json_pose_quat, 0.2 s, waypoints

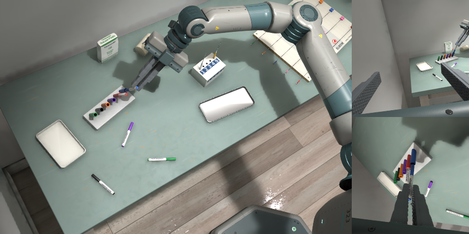R 735 -344 125, 44 50 -75, -89 10 -45, 8. L 616 277 227, 69 -72 -9, -72 -69 -4, 128. Camera 645 231 1133, -4 -45 -89, -97 -21 15
{"right": {"position": [0.735, -0.344, 0.125], "rotation": [0.356, -0.671, 0.651, 0.018], "gripper": 0.008}, "left": {"position": [0.616, 0.277, 0.227], "rotation": [0.251, 0.675, -0.302, 0.624], "gripper": 0.128}}

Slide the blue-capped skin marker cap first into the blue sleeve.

{"right": {"position": [0.740, -0.348, 0.114], "rotation": [0.357, -0.669, 0.652, 0.012], "gripper": 0.000}, "left": {"rotation": [0.251, 0.675, -0.303, 0.625]}}
